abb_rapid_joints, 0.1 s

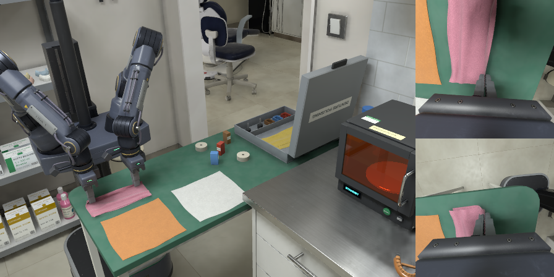R joints -4 41 8 108 -39 42 -48, 437 -136 21, 0 0 -100, -100 0 0, 2. L joints -18 50 8 100 -36 45 -38, 442 27 21, 0 -1 -100, -100 0 0, 3. Torso joints 532. Base. Camera 1559 -324 804, -75 45 -48, 54 84 -6
T_ROB_R: MoveAbsJ [-3.6,41.0,8.2,108.3,-39.2,41.9,-47.7], vmax, fine, tool0;
T_ROB_R: g_MoveTo 2.2;
T_ROB_L: MoveAbsJ [-17.5,49.6,8.2,100.2,-35.8,44.7,-37.7], vmax, fine, tool0;
T_ROB_L: g_MoveTo 2.8;
Set_torso [532.2];
Set_base [0.0,0.0,0.0];

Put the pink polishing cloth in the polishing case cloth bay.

T_ROB_R: MoveAbsJ [-3.3,39.1,9.5,106.8,-37.5,45.1,-49.5], vmax, fine, tool0;
T_ROB_R: g_MoveTo 0.0;
T_ROB_L: MoveAbsJ [-17.3,48.0,9.4,98.3,-34.4,48.3,-39.4], vmax, fine, tool0;
T_ROB_L: g_MoveTo 0.0;
Set_base [0.1,0.0,0.0];
